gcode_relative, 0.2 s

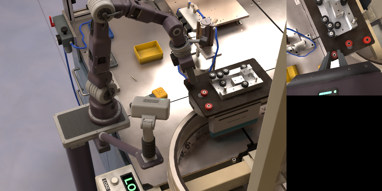R 434 -63 220, 28 -5 -96, -20 -98 -1, 24. Camera -138 -1146 1457, 22 64 -74, 93 -37 -4

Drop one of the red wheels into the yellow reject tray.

G91 G1 X-3.6 Y24.0 Z21.8 A-0.3 B-0.4 C1.0 S0.5
